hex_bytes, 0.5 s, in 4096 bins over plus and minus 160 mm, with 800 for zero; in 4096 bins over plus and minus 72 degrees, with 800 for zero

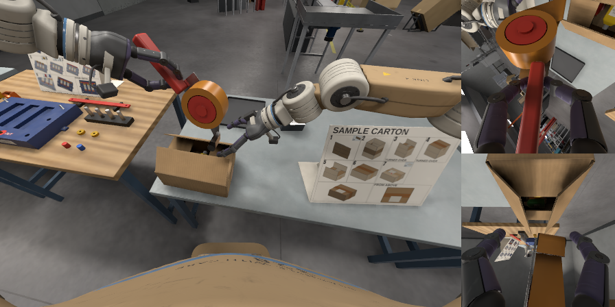R -14 354 332, -72 67 17, -23 0 -97, 104, tips 0 -61 146, 0 60 147. L -137 183 363, 71 58 40, -67 72 16, 15, tips 0 14 145, 0 -17 147. Base. Head 0 52. Camera 591, 0 79 61, 100 0 0

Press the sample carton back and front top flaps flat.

9AE7F69877F58027EE2CA80080080080080080080B8628DD8047F27F7FFF800800800800800800800800800800800
